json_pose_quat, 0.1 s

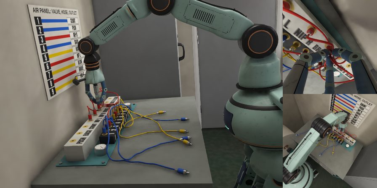R 655 -57 961, 3 -10 -99, 35 -93 11, 8, tips 0 -10 147, 12 7 147, -11 6 147. Base. Camera 253 1000 1271, 18 -95 -26, -98 -16 -11
{"arm": {"position": [0.655, -0.057, 0.961], "rotation": [0.052, 0.982, 0.181, 0.007], "gripper": 0.008, "thumb": [0.000, -0.010, 0.147], "index": [0.012, 0.007, 0.147], "middle": [-0.011, 0.006, 0.147]}, "base": [0.000, 0.000, 0.000]}

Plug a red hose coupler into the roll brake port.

{"arm": {"gripper": 0.000, "thumb": [0.000, -0.004, 0.147], "index": [0.008, 0.004, 0.147], "middle": [-0.006, 0.003, 0.147]}}
